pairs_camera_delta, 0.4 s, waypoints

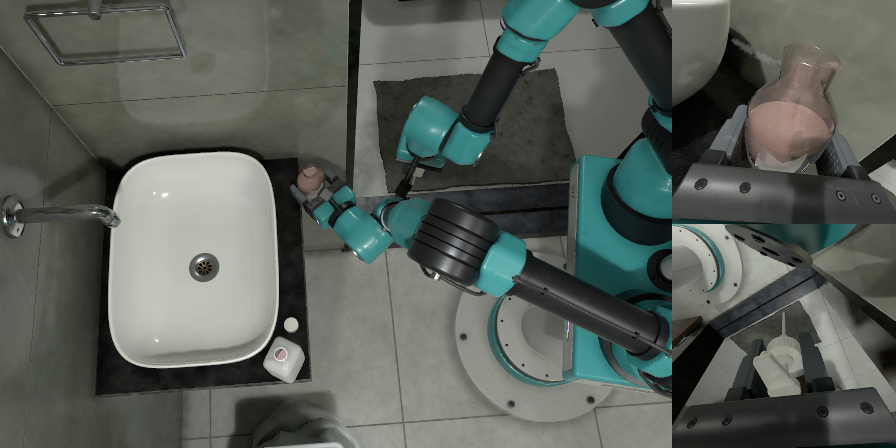R 172 -121 1341, 0 33 94, -97 -24 8, 33. L -58 -92 1391, -65 -66 38, 75 -62 20, 66. Camera 2077, -1 -33 -94

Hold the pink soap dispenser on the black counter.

R: position x=-30 y=+1 z=-57 rotation rx=+0.3 ry=-4.9 rz=-15.5 grip=-4 | L: position x=+51 y=+34 z=-13 rotation rx=+0.4 ry=+5.3 rz=+15.1 grip=-5
